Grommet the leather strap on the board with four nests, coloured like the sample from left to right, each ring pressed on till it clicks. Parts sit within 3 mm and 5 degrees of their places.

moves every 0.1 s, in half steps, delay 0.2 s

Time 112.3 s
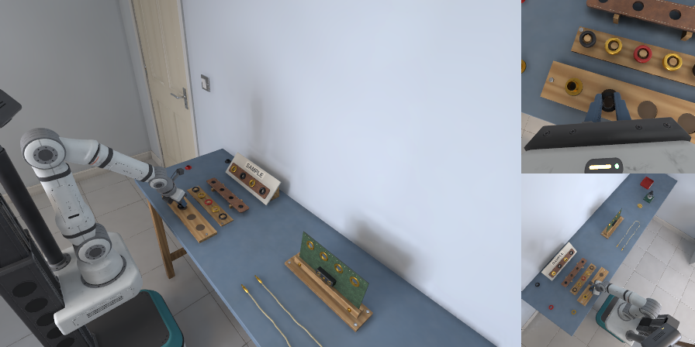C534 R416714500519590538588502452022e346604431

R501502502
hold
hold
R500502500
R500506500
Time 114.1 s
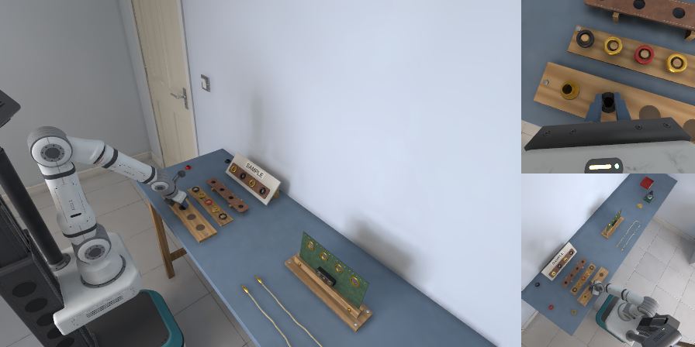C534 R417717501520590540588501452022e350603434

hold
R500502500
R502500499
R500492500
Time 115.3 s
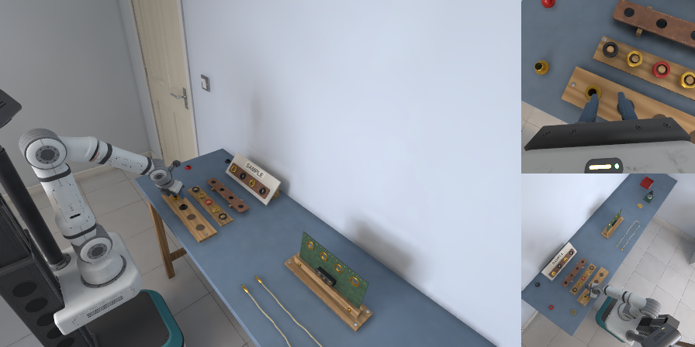C534 R410709508515590541592502462036e347604431

R427500578504472499500
R434500571504472499500
R441502563502472499500
R445504561502478499500
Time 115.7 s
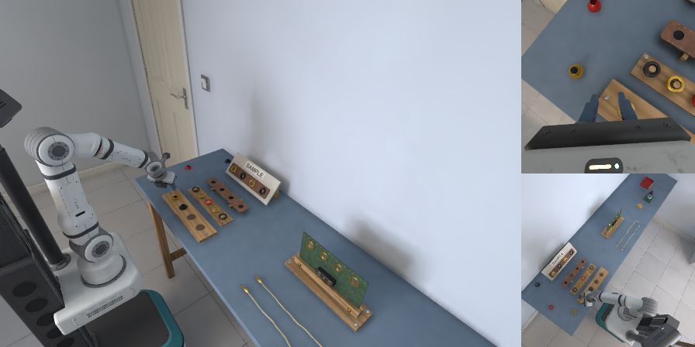C534 R394709526507589545599501484036e350604435

R445506557502486499500
R458506544502492499500
R474504528503494501500
R487500513
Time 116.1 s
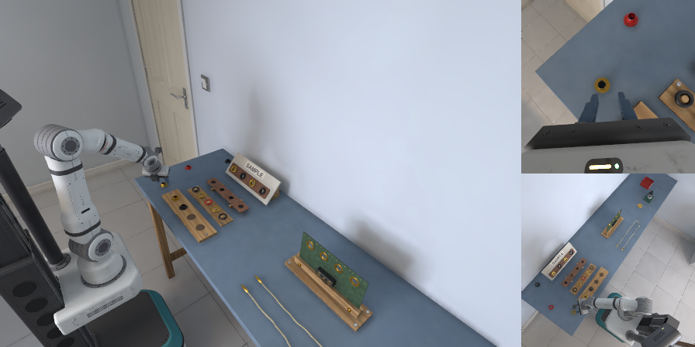C534 R382710539501589546600500499036e352604442

hold
R500500500
hold
R501502502
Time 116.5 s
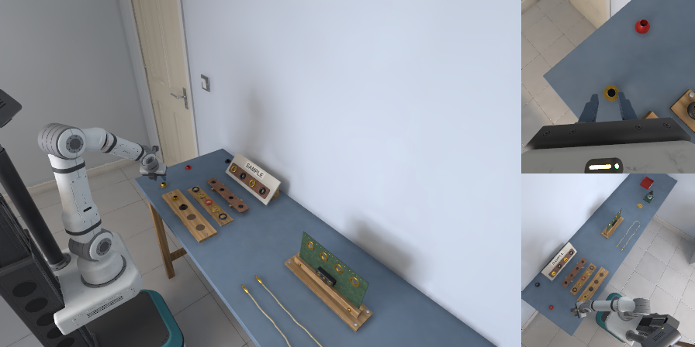C534 R379711542499588547600500502036e353604444

R503508508
R505516515
R509528520
R508534523
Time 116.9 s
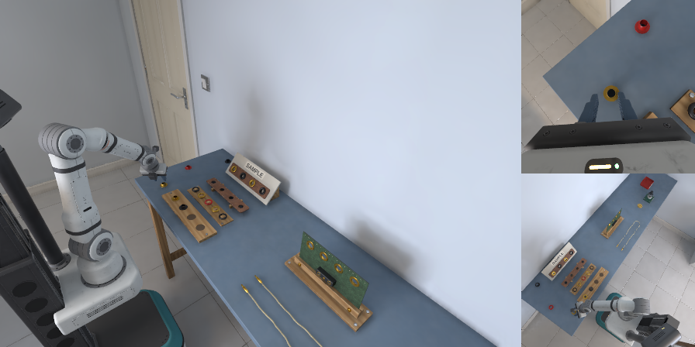C534 R379711543499588547600500502036e353604445

R506532517
R503526508
R502514499
hold
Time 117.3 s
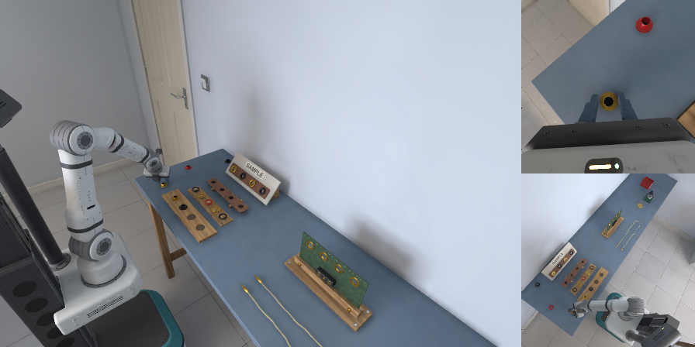C534 R380717547499588547600500502036e356606453

hold
R498500501500500500464
hold
R500500500
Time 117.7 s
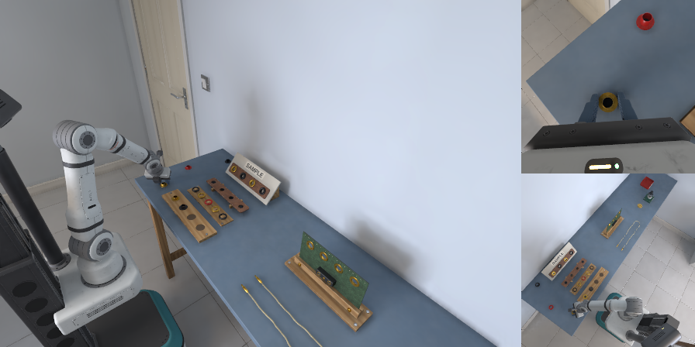C534 R381719547499588547600500502036e357606454

hold
hold
hold
R500488500
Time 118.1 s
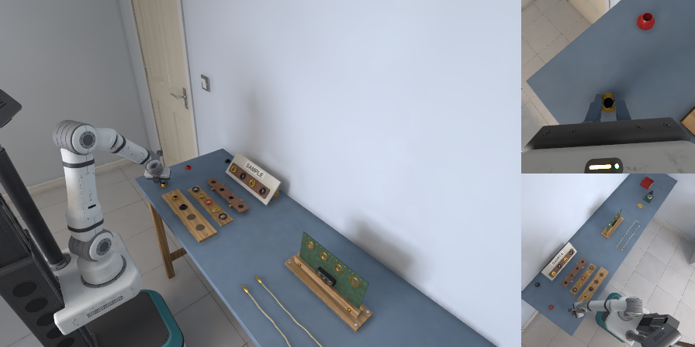C534 R381720547499588547600500502022e357606454

R501472497500502500500
R507452485500506500500
R519442470500510500500
R532458453500518500500
R542484439500526500500
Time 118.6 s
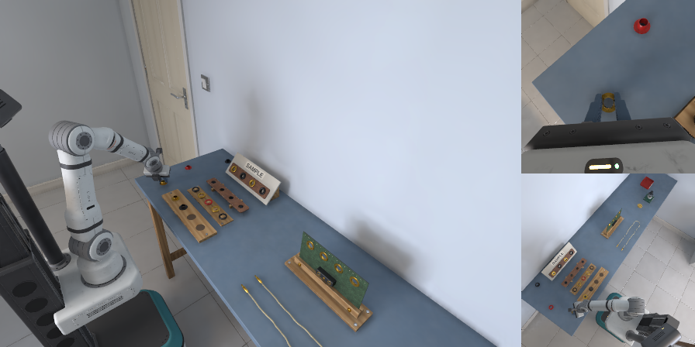C534 R381714546500588547600500500022e355605450

R552498425498528501500
R559500412497528499500
R563500406499528498500
R563502406499528498500
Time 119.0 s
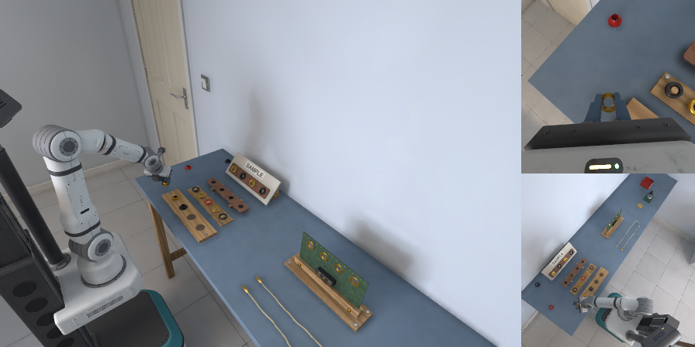C534 R390709534507588546599501484022e351604438

R563502406498528501500
R563502406498528501500
R562500405499528498500
R562500405499528498500
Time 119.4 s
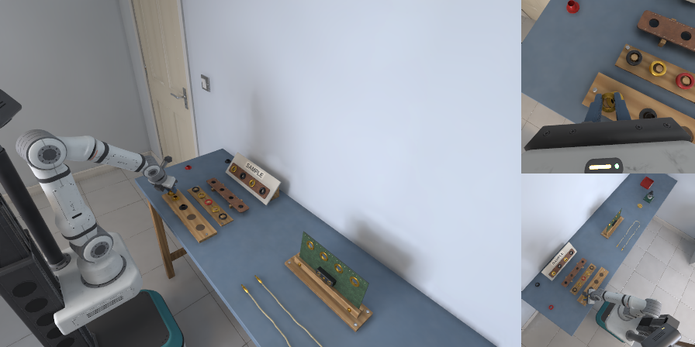C534 R402709515516588544594501465022e345604429

R559502408497530499500
R557504415498530501500
R549508426498524501500
R541514440497518499500
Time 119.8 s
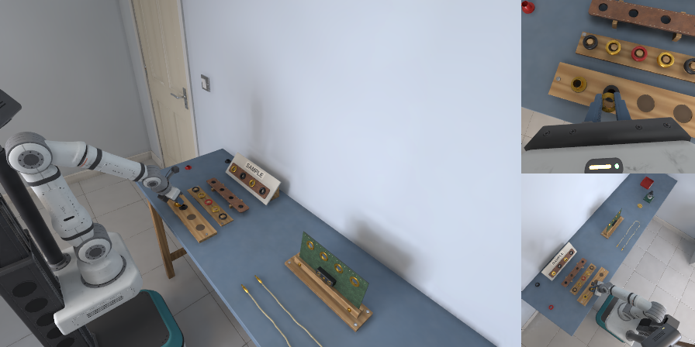C534 R413709498523588541586501449022e339604426

R528520459497512499500
R516520473
R508512487500502500500
hold
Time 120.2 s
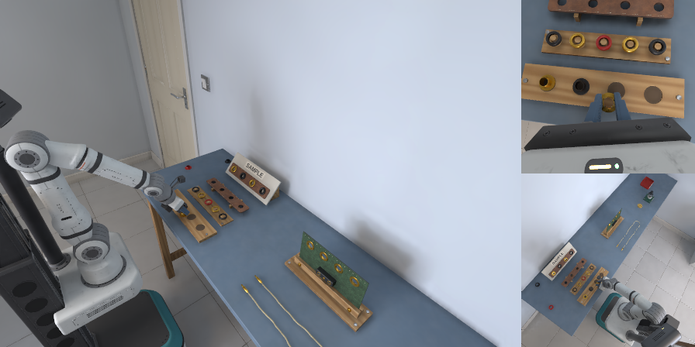C534 R423711484530588536577500436022e339604428

hold
hold
R509502508499500503500
R517502513498500505500
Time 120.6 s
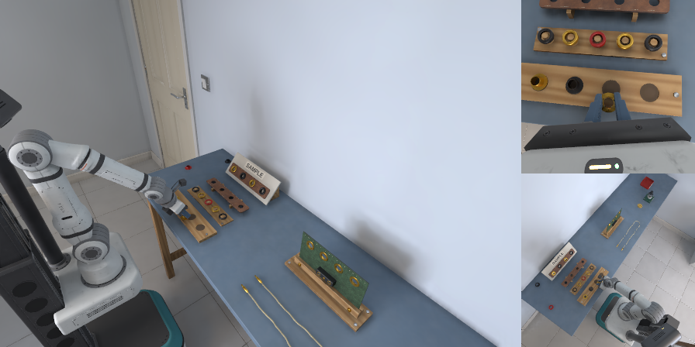C534 R424713481530589535576500435022e340604429

R525504519494500508500
R525504517494500508500
R517508513
R509510508
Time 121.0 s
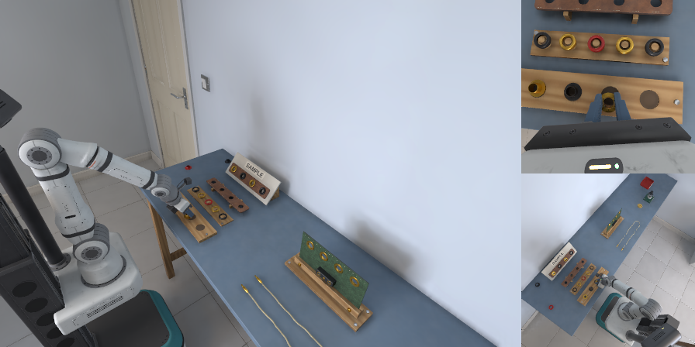C534 R428714484526591533576502435022e345604432

R503508503
hold
hold
hold
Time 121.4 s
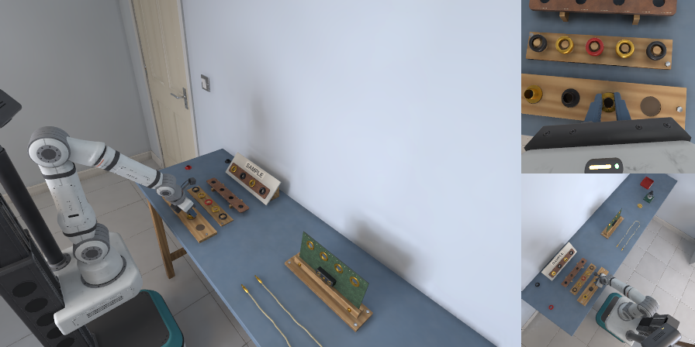C534 R430715486525591532576502435022e350604434

R499502498
R499504498
R502504499
R503504501
R503508501
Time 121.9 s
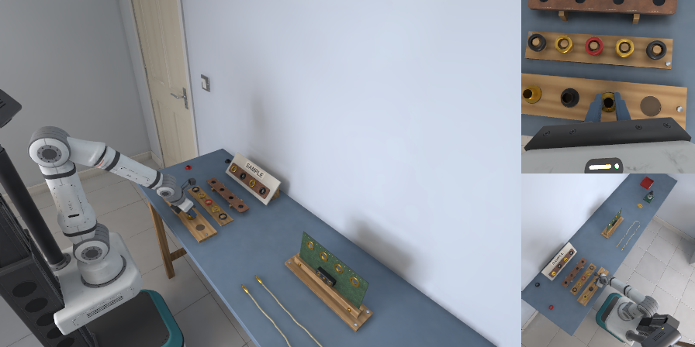C534 R430716485525591532576502435022e350604434

R500512500
R500522500
R500532500
hold
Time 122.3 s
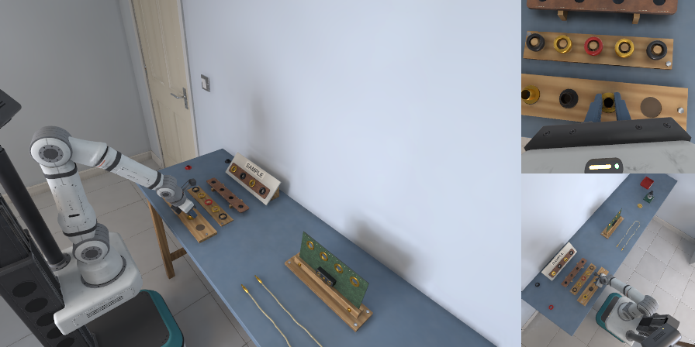C534 R430717485526591533576502435022e351603435

R500530500
hold
hold
R500516500
R500504500498500505514
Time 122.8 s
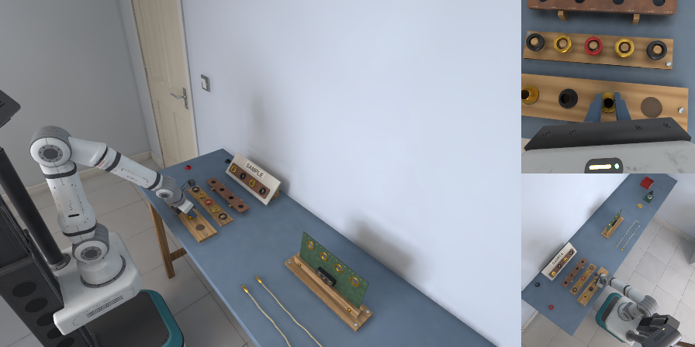C534 R430717485527590533576501435022e351603435

R500502500
hold
hold
hold
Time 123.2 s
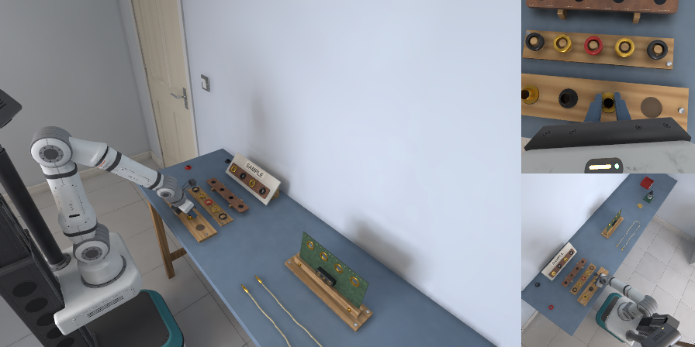C534 R430717485525591532576502435026e351604434

R502502499
R502500499
R500490500
R502478506
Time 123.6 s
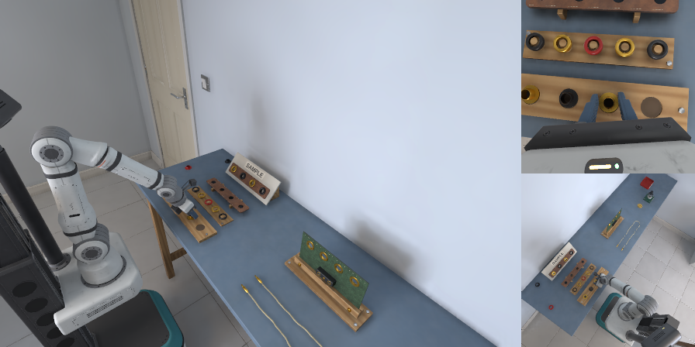C534 R430717485525591532576502435036e351604435

R505464526500498500500
R511462549500496500500
R513474576499492498500
R517490593499488498500
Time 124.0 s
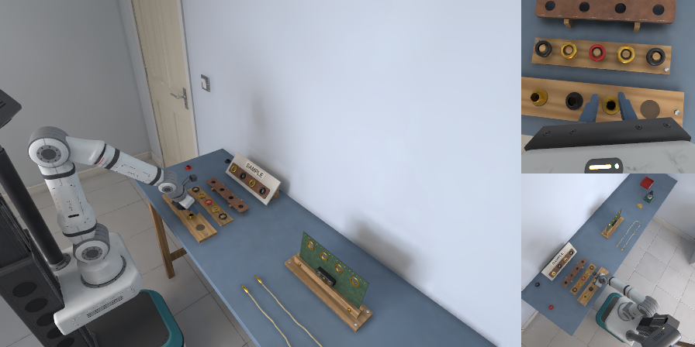C534 R431712489525591532576502435036e350604434

R521498605502486499500
R522500607502486499500
R520500607502486499500
R520500607502486499500
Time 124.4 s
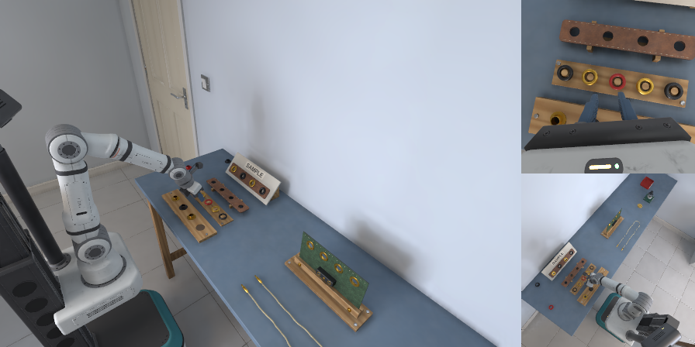C534 R435709508523591534581502442036e358604440

R522500607502486499500
R522498607502486499500
R520500607501488497500
R520500607501488497500
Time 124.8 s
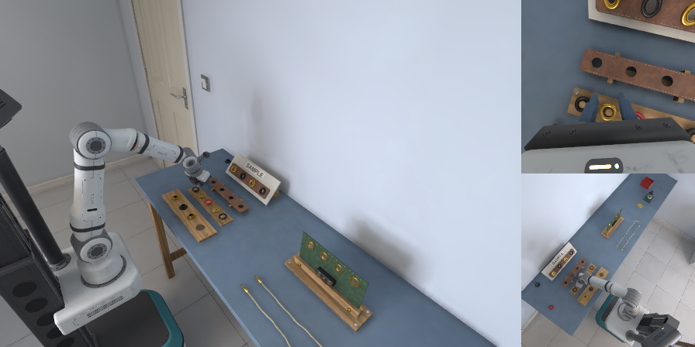C534 R439709531519591536587501450036e369607452

R519500605502486499500
R521498605502486499500
R521498605502486499500
R522498607501486497500
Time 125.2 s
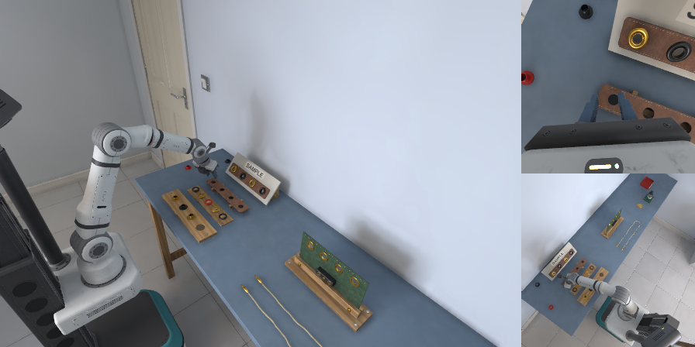C534 R443710553516591538591501459036e378613466

R524500606
R524500606502502499500
R527500603500508500500
R528500600500508500500
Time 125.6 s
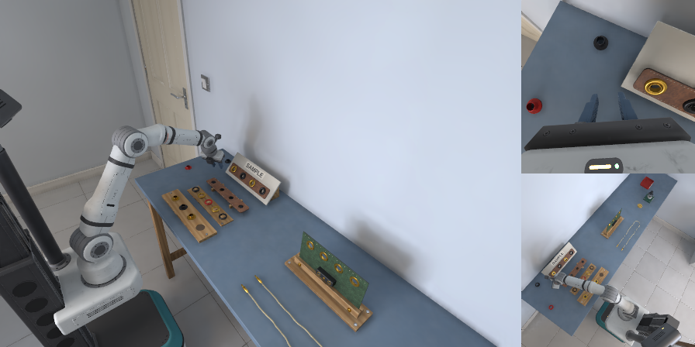C534 R448709575515591539594500466036e385623480

R528504594502508499500
R525506585
R517506562502504499500
R511504538
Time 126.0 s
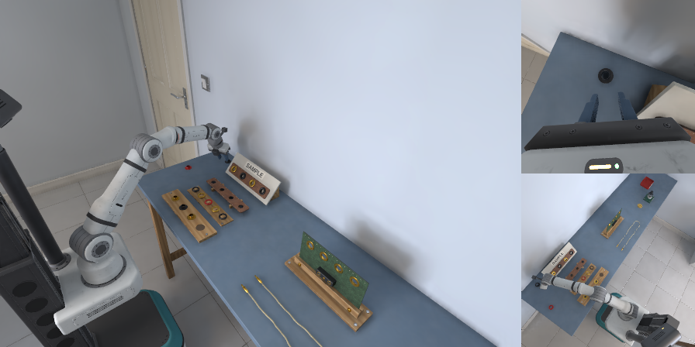C534 R453710593516591538592500461036e392638496

R504500518
hold
R500498500
hold
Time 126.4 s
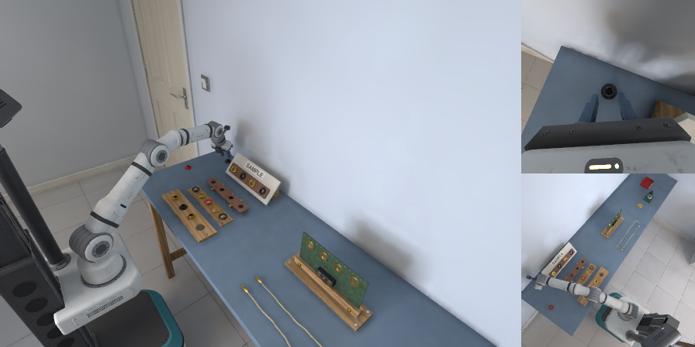C534 R456711603517591538591500459036e395648503

R501500502
R504508507
R507516514
R511528520
R511534520
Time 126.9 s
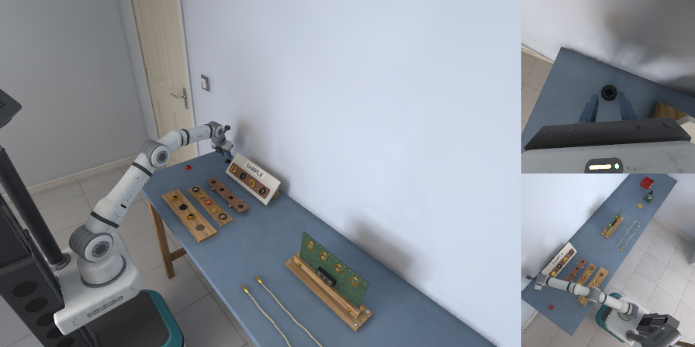C534 R456712604517591538591500459036e395649503

R509534514
R504526507
R501512502
hold
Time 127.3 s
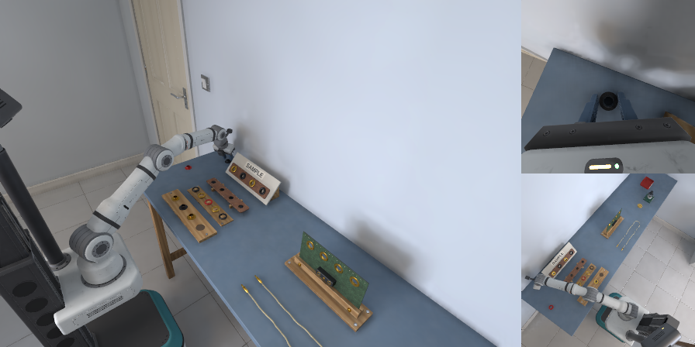C534 R458719607517591538591500459036e397656507

hold
R500500500500500500464
hold
hold
hold
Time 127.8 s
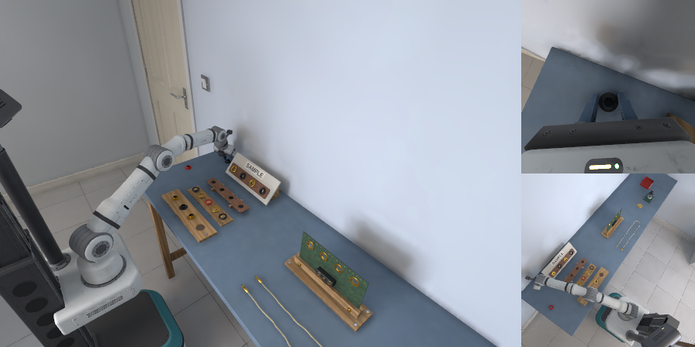C534 R458720607517591539591500459033e398657507

hold
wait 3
R499486498
R499470496
R492450482
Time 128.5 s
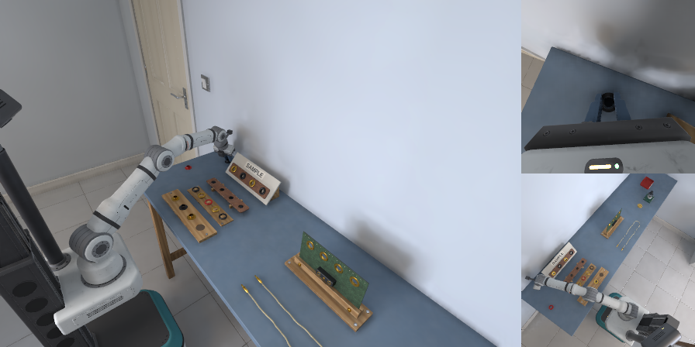C534 R458720608517591538591500459021e398657507

R484442465500498500500
R470456436500494500500
R459482412500490500500
R454498397500490500500
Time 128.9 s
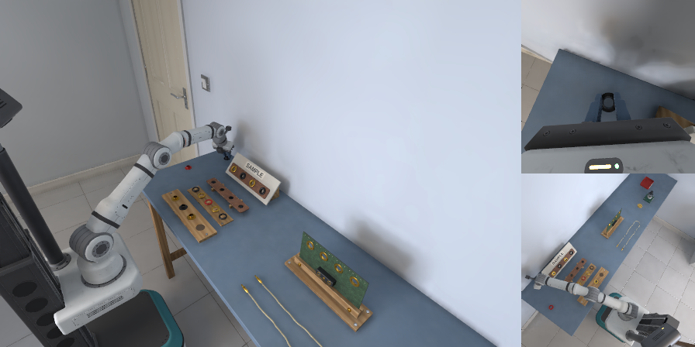C534 R457711604517591539591500459021e396650504

R455498395498490501500
R462502395498492501500
R469502392498494501500
R479502389498506501500
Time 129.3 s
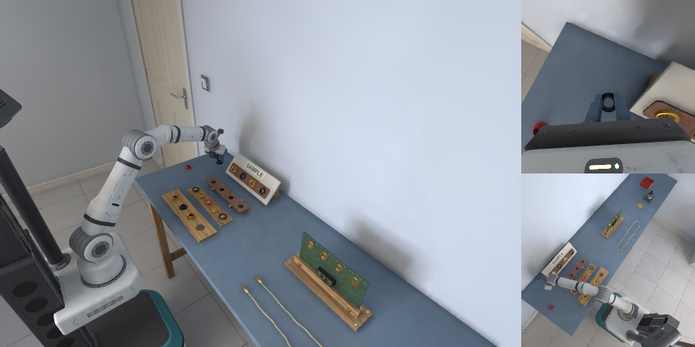C534 R448709584515590540594500466021e388629488

R485500389498518501500
R489500389498522501500
R491500389498520501500
R493500388498518501500
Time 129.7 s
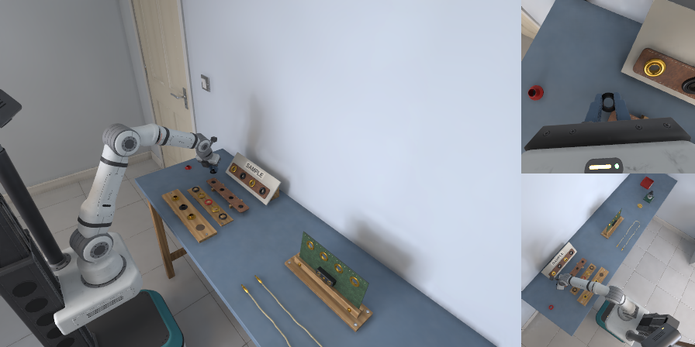C534 R443709562516590540593500462021e380617472

R493500388500518500500
R493500388500518500500
R491500389498518501500
R491500389498518501500
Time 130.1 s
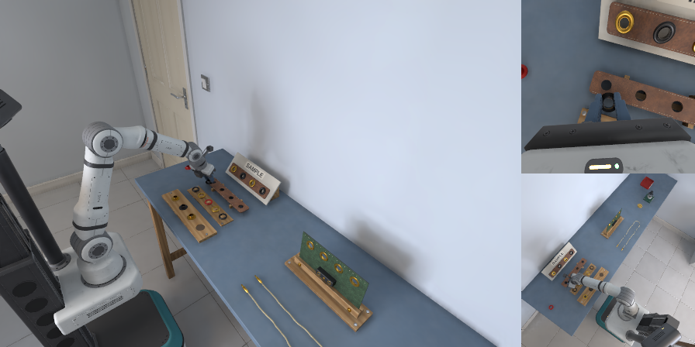C534 R441709538521590537587500450021e373610458

R493500386498518501500
R493500386498518501500
R493500388498518501500
R493500388500518500500
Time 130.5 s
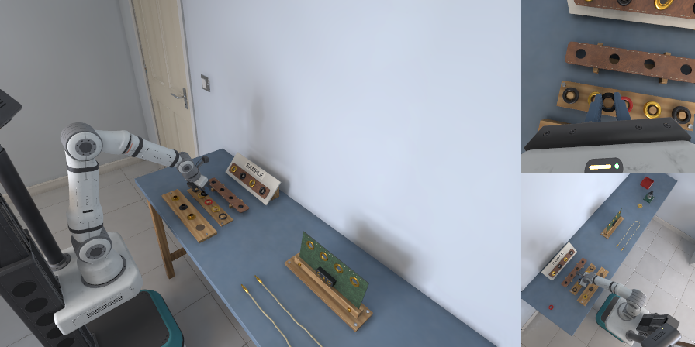C534 R440709515526590534580500439021e364605445

R493500388500518500500
R493500386498518501500
R494500390498516501500
R495506405498516501500
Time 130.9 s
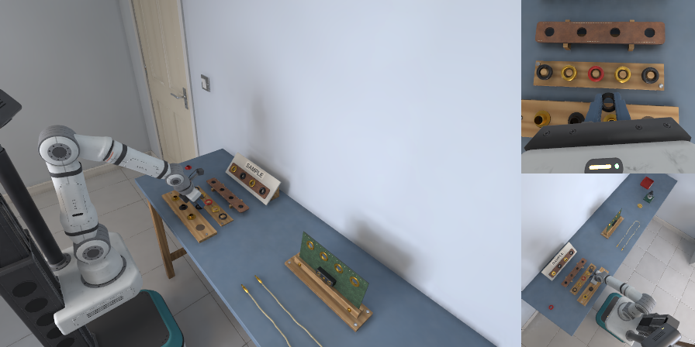C534 R438709491530590531571501430021e353604436

R497512423498514501500
R499518448498510501500
R499520466
R499514485
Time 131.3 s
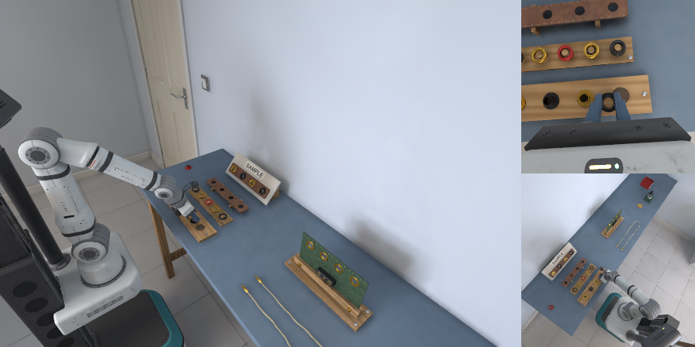C534 R437710473532591527563501423021e345604432

R501504496
hold
hold
R512500504499500503500
